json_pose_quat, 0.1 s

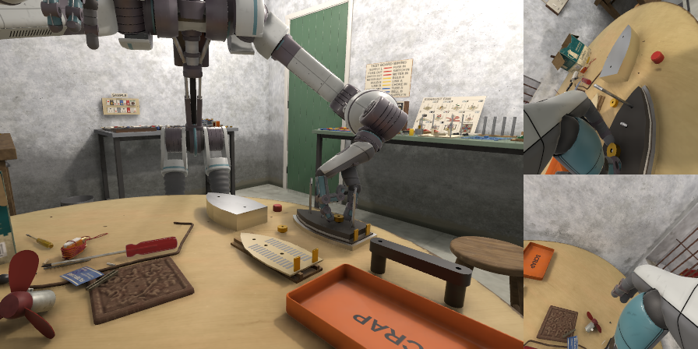R 612 -212 423, 0 0 -100, 100 0 0, 119, tips 21 -14 152, 30 130 154, 6 130 155. L 621 293 53, 32 -5 -94, 19 98 1, 8, tips 21 -38 153, 23 -78 155, 9 -54 88. Base. Camera 1235 -54 291, -95 25 -21, 25 97 0
{"right": {"position": [0.612, -0.212, 0.423], "rotation": [0.001, 0.707, 0.707, 0.000], "gripper": 0.119, "thumb": [0.021, -0.014, 0.152], "index": [0.030, 0.130, 0.154], "middle": [0.006, 0.130, 0.155]}, "left": {"position": [0.621, 0.293, 0.053], "rotation": [0.166, 0.092, 0.982, -0.012], "gripper": 0.008, "thumb": [0.021, -0.038, 0.153], "index": [0.023, -0.078, 0.155], "middle": [0.009, -0.054, 0.088]}, "base": [0.000, 0.000, 0.000]}

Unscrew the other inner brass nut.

{"right": {"position": [0.613, -0.212, 0.423], "rotation": [0.001, 0.707, 0.707, -0.001]}, "left": {"position": [0.621, 0.292, 0.054], "rotation": [0.174, -0.094, 0.980, 0.018], "gripper": 0.000, "thumb": [0.022, -0.045, 0.152], "index": [0.024, -0.070, 0.153], "middle": [0.009, -0.054, 0.084]}}
